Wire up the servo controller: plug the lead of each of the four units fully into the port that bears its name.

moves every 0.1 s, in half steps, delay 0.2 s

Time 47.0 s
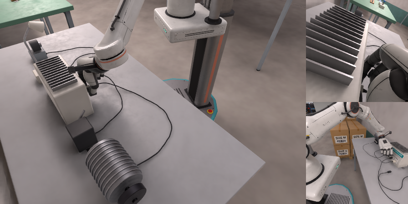C546 R432637402477597496448491585001t522551654i528583657m509564589r486561580l469559572e505532464

hold
Rt508518491i502480488m500501500
R497496499499500498500t508514494i501484491m500501499l500500499
R501498502496500498500t507509496i500488494r499501499
Rt505507498i501491496
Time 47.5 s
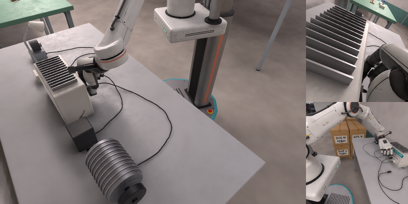C546 R432637402477597496447491585002t523550654i527582657m509564589r486561580l469559572e505532464

R501498504t502505498i501493497r500500499
R502498503t501505498i501495497
Rt501504498i501496498m500500501r500499500l501500501
R503498505t501503499m500499502r500499502l501500502
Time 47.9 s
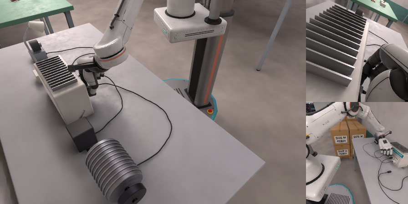C546 R433637402478597494447493585003t525549655i526582657m509564588r486561579l468559571e506531464

R506498505t500503499i500497499m500499504r500499503l501499503
R506498505t500503499m500499504r500499503l501499503
Rt499503499m500499505r500499503l501499503
Rm500499504r500499503l501499503
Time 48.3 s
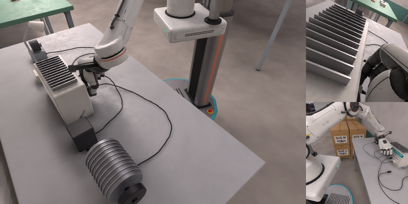C546 R433637403478597495447493585003t526548655i525582657m509563592r486560582l469558574e506530464

Rt499502499m500499504r500499503l501499503
Ri500498499m500500502
R501498502t500501500i500499500m500500499r500500499l500500499
R503498501t500499500i500501500m500501498r500501498
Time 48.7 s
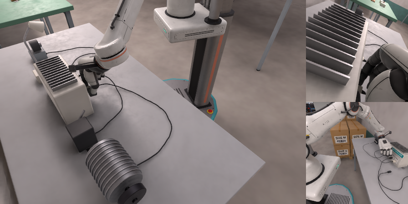C546 R433637403478597495447493585003t526548655i525582657m509562596r486559586l470557578e506530465

R509496506498498501500i500501500l500501498
R516496513494496502500t500498500i500502500
R522496519492492503500t500498500
R525496522492492503500
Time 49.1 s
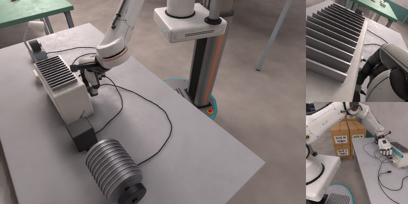C546 R434637403478597494447493584005t526547655i525584658m509563594r486560584l469558576e506530465

R517496515t500500499i500502500m500500503r500499502l500499502
Rt500502499i500502499m500499507r500499503l500500504
Rt499502500i500501499m500499508l500501504
Rm500498505r500500503l500501504
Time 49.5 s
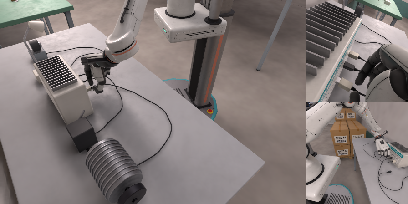C546 R438637406477597488443496582007t526546654i525586657m509562598r486559585l469557577e509521469

Rt499503500i500497500m500500505r500498507l501498506
R499498503t499505500i500495500r500498507
Rt500504500l501498503
R499498503t500503500i501495500
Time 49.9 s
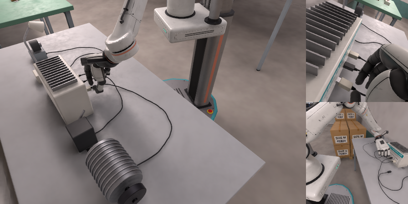C546 R438637406477597489443496582002t524549655i525584657m509561605r486557592l469556584e509521469

R498498501t500503500i501495500
R497496499t500503500i501495500
R497496499t500504500i500495500
R493494497t500504500i500499500
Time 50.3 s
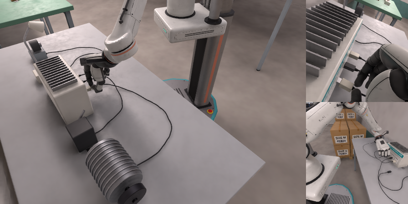C546 R437637406477597489443496582000t524553655i526579657m509562605r486557594l470556585e509522468

R491494494t500502499i500496498m499500499r500500499l501500499
R487494492t501505497i501493496m500500496r500501496l501500497
R485494489t502506496i502490495m500499495r500500496l501500496
R484494487498498501500m500500495r500500496
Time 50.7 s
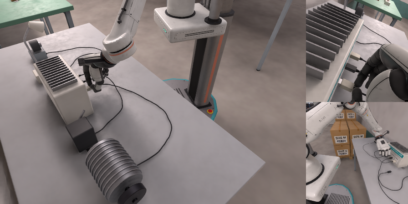C546 R436636405477597489444496583000t523555655i526579658m509562605r486557593l470556584e508523468

R484494487m500500495r500500496l501501496
Rm500500495r500500496
Rm500500496r500501496l501501497
Rm500500496r500501496l500501497
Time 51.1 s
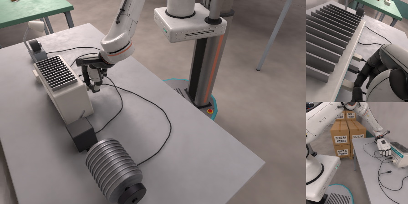C546 R435636404477597489444496583000t523556654i526577657m509562597r486557587l470557579e508524468

Rm500500496r499501496l500501497
R489494491i502493496m500500497
R495494496t502501498i501497497m500500501r499500501l501499501
R503494501t501494501i499506499m500500503r500498504l501497504
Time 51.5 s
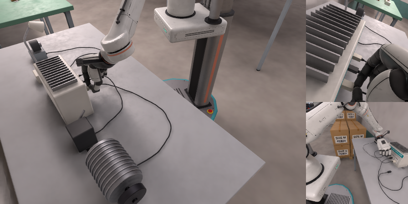C546 R435636404477597489444496583000t523556654i526577657m509562593r486558583l470558576e508524468

R503494501t500489501i498511500m499500510r500499509l501498508
R502492503t500488502i498512501l500499507
R506480513m500500507r500501505
R508464529i500502500m500500503r500500502l500500502
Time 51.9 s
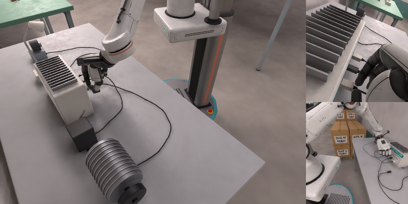C546 R435636404477597488443496582006t524547655i525587657m509561601r486556591l470555582e508522468

R498462557499498498500t501500500m500500503r500501502
R482472587499494498500t500501500
R472486604499494498500
R469496604500494500500
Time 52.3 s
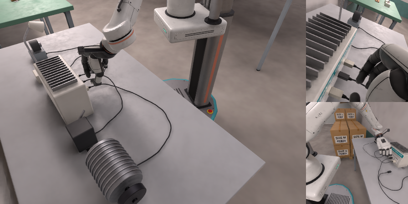C546 R434630416477597487441497581010t525544655i525590657m509561605r486557594l470555584e509511477

R467506605500494500500
R470514601500496500500
R475530587502496499500
R482544566502496499500
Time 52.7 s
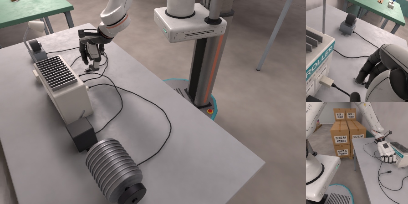C546 R427631438479596485437498578010t524544655i525589657m509561605r486557594l470555585e507502489

R489544541500496500500
R494534523
R500516510
hold
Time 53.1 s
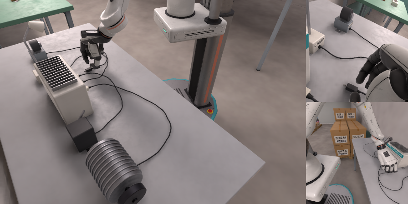C546 R424640447480597484435499576010t524544655i525589657m509561605r486557594l470555585e503502491

hold
hold
R493510507500502500500
R486520512t500502499i500497499m500501499r500500499l500500499
R488524511500502500500t500501500i500498500m500501500r500499500l501500500
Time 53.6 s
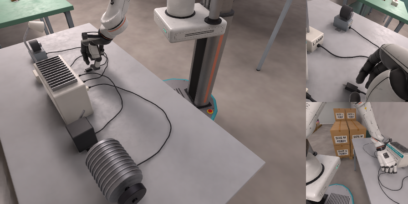C546 R424641448479597484435499576010t524544655i525589657m509561605r486557594l470555585e503503490

R495522506t500502499i500497499r500500499
R499520506t501500500i500499500m500500501r500500501l500500501
R501512504t501500500i500500499
Rt500499500i500501500
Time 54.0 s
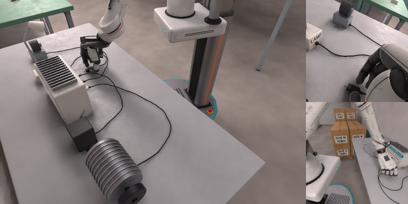C546 R422646449480597485436499577008t524546655i525588657m509562605r486557593l470555584e500506488

R501500502
Rt499500500
hold
Rt500503500i500497500
Rt500505500i500495500
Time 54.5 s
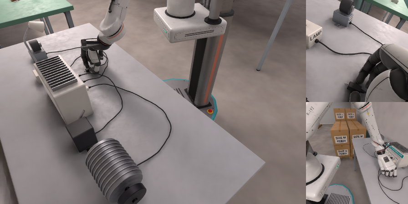C546 R422648450479597485436498577008t524546654i525588656m509562605r486557594l469555585e499507487

hold
Rt500503500i501495500
Rt500502500i501495500
Rt500497500i500499500
Rt500501499i500497498m500500499r500500498l501500498
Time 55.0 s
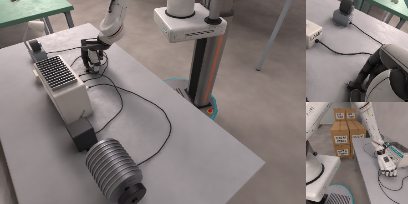C546 R422648450479597485436498577001t524550654i526583657m509562605r486557594l469555585e499507487

Rt501506497i501494496m500500495r500500496l501501496
R501494502t501510495i501491495r500500496
R501476502501500502500t501509496i501493496m500500495r500500496l501501496
R503454501502502503500t501509496i502491496m500500496r500500496l501501496
